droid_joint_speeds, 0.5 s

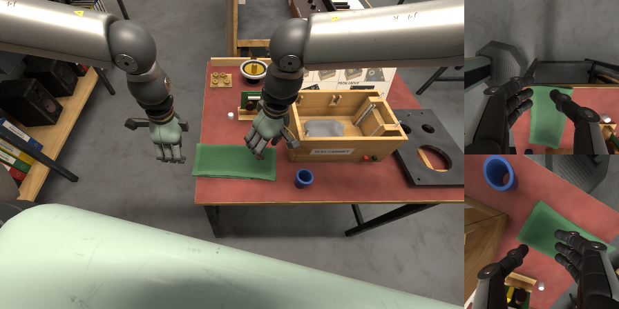R joints 108 11 -110 102 -70 14 47, 474 -2 911, 0 0 -100, -70 71 0, 43, tips 0 -31 145, 23 30 147, 0 30 147, -23 30 147. L joints 120 51 -124 132 -71 7 -4, 399 249 910, 0 1 -100, 99 16 0, 27, tips 0 23 145, 23 -21 147, 0 -22 147, -23 -21 147. Torso joints 692. Base. Camera 122 17 1404, 52 12 -85, 23 -97 0

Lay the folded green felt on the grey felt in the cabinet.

[-0.12, 0.00, -0.03, -0.03, 0.02, -0.12, 0.66, 0.66, 0.000, 0.000, 0.000, 0.000, 0.000, 0.000, 0.000, 0.000, 0.000, 0.000, 0.000, 0.000, 0.00, 0.00, 0.00, 0.00, 0.00, 0.00, 0.00, 0.79, 0.000, 0.000, 0.000, 0.000, 0.000, 0.000, 0.000, 0.000, 0.000, 0.000, 0.000, 0.000, 0.001, 0.000, 0.000, 0.000]
